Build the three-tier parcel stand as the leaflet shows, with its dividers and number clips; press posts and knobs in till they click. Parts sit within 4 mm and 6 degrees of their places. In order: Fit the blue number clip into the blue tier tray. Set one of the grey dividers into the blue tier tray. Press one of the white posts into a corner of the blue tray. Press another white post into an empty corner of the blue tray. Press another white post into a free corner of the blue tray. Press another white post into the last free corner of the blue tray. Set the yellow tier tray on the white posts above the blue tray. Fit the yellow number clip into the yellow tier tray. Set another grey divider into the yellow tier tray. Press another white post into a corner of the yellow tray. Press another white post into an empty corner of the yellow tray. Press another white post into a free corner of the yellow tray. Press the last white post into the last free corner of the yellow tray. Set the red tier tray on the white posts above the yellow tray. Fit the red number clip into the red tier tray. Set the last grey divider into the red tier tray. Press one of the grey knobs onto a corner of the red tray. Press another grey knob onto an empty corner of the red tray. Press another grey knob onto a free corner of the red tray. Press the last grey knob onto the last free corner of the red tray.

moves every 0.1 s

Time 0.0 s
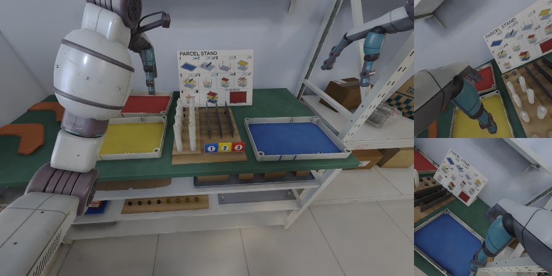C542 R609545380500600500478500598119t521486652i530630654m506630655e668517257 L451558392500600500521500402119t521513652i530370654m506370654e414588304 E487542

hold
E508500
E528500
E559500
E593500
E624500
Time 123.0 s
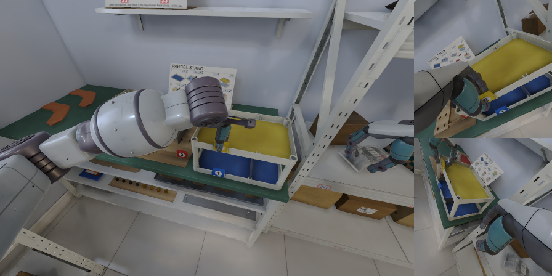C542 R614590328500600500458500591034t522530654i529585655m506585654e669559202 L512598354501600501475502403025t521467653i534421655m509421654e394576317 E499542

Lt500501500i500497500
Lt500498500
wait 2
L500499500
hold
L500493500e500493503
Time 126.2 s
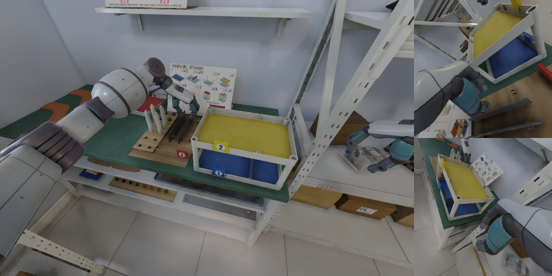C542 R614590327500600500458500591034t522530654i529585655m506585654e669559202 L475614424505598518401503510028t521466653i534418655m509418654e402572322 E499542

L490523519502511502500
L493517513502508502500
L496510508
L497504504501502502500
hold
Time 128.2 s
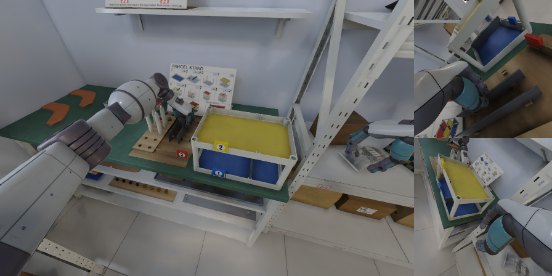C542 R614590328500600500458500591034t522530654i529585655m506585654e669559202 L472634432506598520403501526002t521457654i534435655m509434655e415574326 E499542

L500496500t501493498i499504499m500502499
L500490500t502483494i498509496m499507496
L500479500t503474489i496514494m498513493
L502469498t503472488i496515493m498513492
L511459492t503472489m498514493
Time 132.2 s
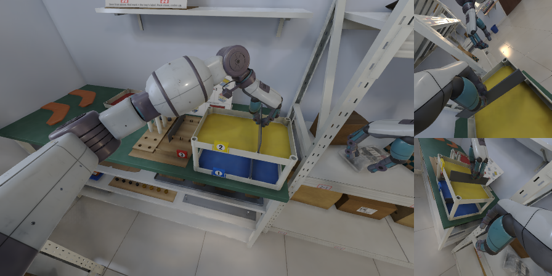C542 R614589328500600500458500591034t522530654i529585655m506585654e669559202 L552589374514597519404509526000t520454653i531436654m511436654e423569329 E499542

L502503499498501501500t503472489i498515493m497511494
L503503500498502501500
L503503501498502501500
L501506502m499512493
L499509502499499500500
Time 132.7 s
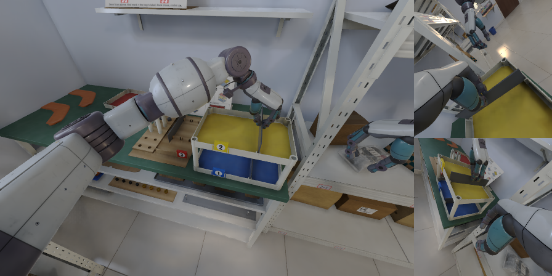C542 R614589328500600500458500591034t522530654i529585655m506585654e669559202 L553592374513598516404508528000t520454653i531436654m509436654e425569329 E499542

L498511501
L499510501
L500507501
L500504500
L500502500
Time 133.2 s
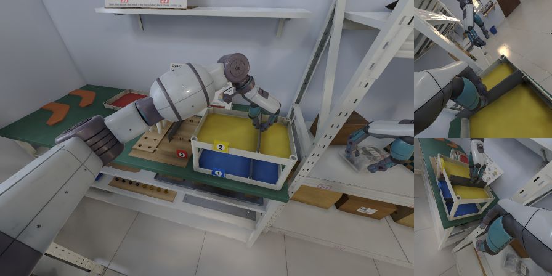C542 R614589328500600500458500591034t522530654i529585655m506585654e669559202 L553595374513598516404509527000t520454653i531436654m510436654e425572328 E499542

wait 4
Lt502486495i499508497m499507497
Lt500499500i500501500m500501500
Lt500501500i500499500m500499500
L500500500499500500500
Lt500500499i500499499m500499499
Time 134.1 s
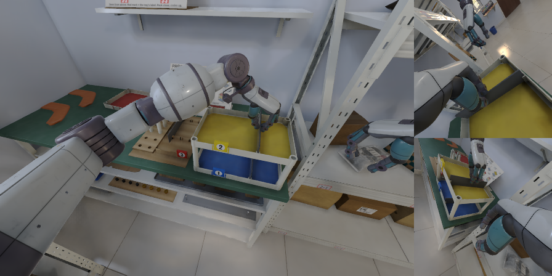C542 R614589328500600500458500591034t522530654i529585655m506585654e669559202 L553595374513598515404509527002t520457653i532434655m510434654e425572329 E499542

Li500499500m500499500
Lt500504500i499495500m500495500
Lt501509500i500489500m500488500
Lt501511500i501487500m499486500
Lt501510500i502487500m499488500
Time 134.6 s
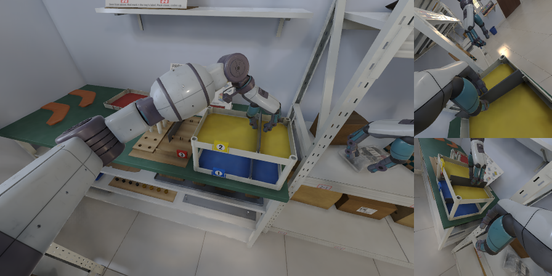C542 R614589328500600500458500591034t522530654i529585655m506585654e669559202 L553595374513598515404509527024t521466653i532422654m509421654e425572329 E499542

Lt501510500i502488500m499490500
Lm500493500
Lt500503500
Lt500500501
hold
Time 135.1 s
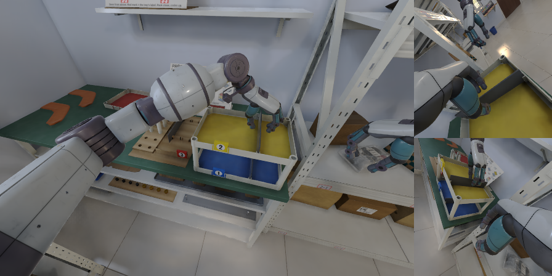C542 R614589328500600500458500591034t522530654i529585655m506585654e669559202 L553595374513598515404509527041t521473653i533412654m509412654e425572329 E499542

Lt500499500
hold
L500499500
L500493500
L500483500
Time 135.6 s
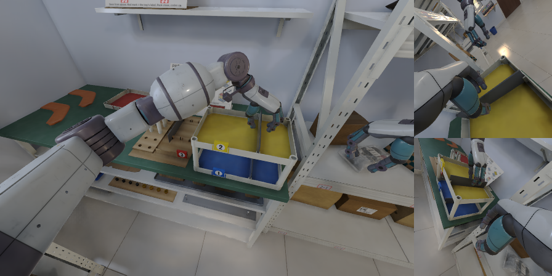C542 R614589328500600500458500591034t522530654i529585655m506585654e669559202 L553594374513598515404509527040t521472653i533412654m509412654e425572329 E499542

L490476504500498500500
L473476510499495501500e481485500
L457484517498492501500e469488496
L448494521497490501500e464494492
L445503523497490500500e462501489
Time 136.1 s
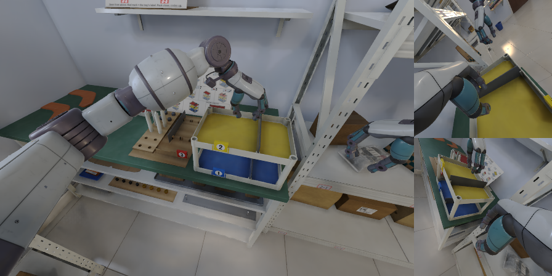C542 R614589328500600500458500591034t522530654i529585655m506585654e669559202 L536586381510599514402508515040t521472653i533412654m509412654e415566328 E499542

L445506523497490501500e464502488
L446505523497490501500e465501487
L446504523498489501500e467499487
L444506523498489501500e468499486
L444506522497489501500e470499486
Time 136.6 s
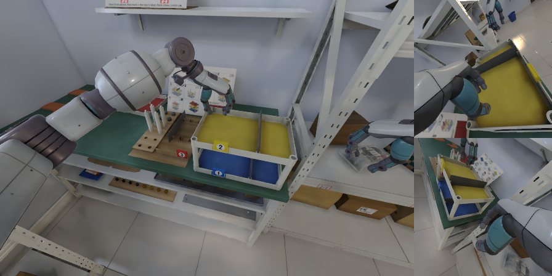C542 R614589328500600500458500591034t522530654i529585655m506585654e669559202 L508589393507599511400507497040t521472653i533412654m509412654e397567321 E499542

L444505523497489501500e473498487
L445506523497490501500e475498487
L446506523498490501500
L446509522498490501500
L446511522497489502500
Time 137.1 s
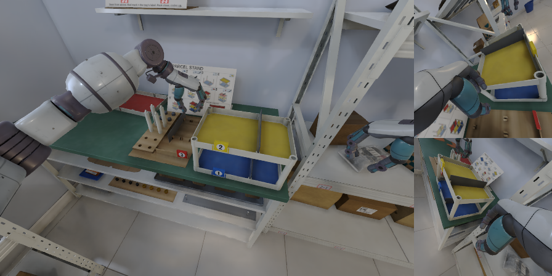C542 R614590328500600500458500591034t522530654i529585655m506585654e669559202 L480593404504600507402506479040t521472653i533412654m509412654e385567315 E499542

L445511522497489502500
L446511523498490501500e484497490
L446513522498490501500e484497490
L447513522498490501500e487497492
L447512522498489501500e490498494
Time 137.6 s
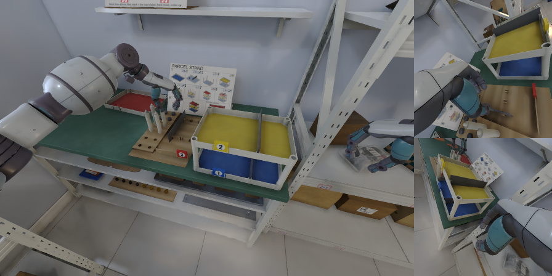C542 R614589327500600500458500591034t522530654i529585655m506585654e669559202 L456598414502600503407503463040t521472653i533412654m509412654e377566310 E499542

L451510521498490501500e493497495
L457509518498492501500
L467508513499494501500
L478506509499496501500
L487503505500497501500
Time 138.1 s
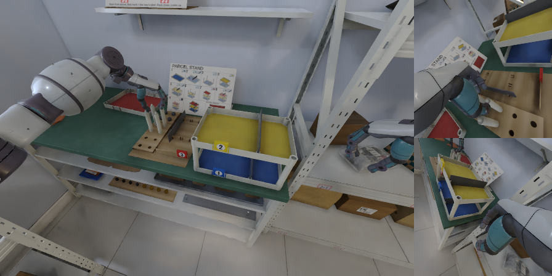C542 R614589328500600500458500591034t522530654i529585655m506585654e669559202 L436602422501600500413501451040t521473653i533412654m509412654e375565309 E499542

hold
hold
hold
hold
hold
L501507501t500497500i500502500m500503500
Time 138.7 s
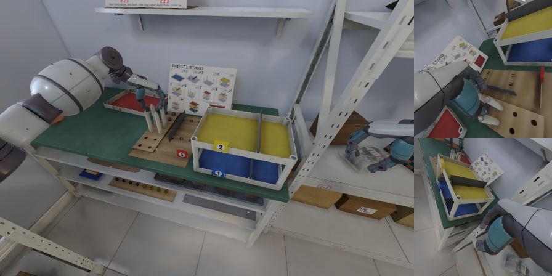C542 R614589328500600500458500591034t522530654i529585655m506585654e669559202 L435603423500600500413501450040t521472653i533412654m509412654e375565308 E499542

L502514501500500501500t500495500i500504500m500505500
L502522501
L501525501t500496500i500504500m500505500
L500522500t500497500i500504500m500505500
L500515500t500497500i500504500m500505500
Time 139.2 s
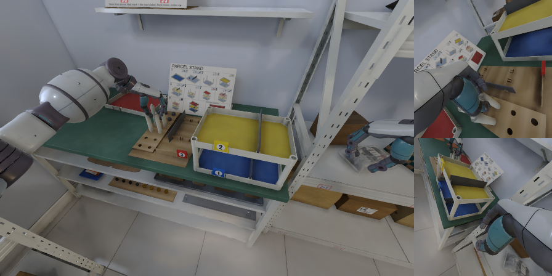C542 R614589327500600500458500591034t522530654i529585655m506585654e669559202 L436613423500600500413500450026t522466653i533419654m509420654e376569308 E499542

L500507500t500496500i500504500m500505500
Li500504500m500505500
Lt500496500i500504500m500505500
Lt500496500i500504500m500505500
Lt499496500i500504500m500505500
